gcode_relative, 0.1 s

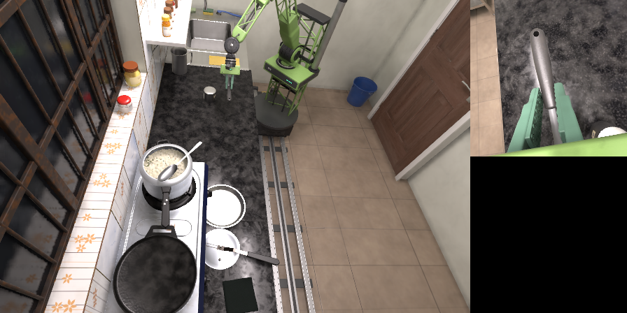R 866 103 206, 40 43 -81, 73 -68 0, 18. Base. Camera 1855 923 1248, -50 -34 -79, -69 71 13

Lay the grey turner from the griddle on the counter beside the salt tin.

G91 G1 X0.0 Y0.0 Z0.0 A0.0 B0.0 C0.0 S0.0
M100 (base) -4.6 -5.1 0.0
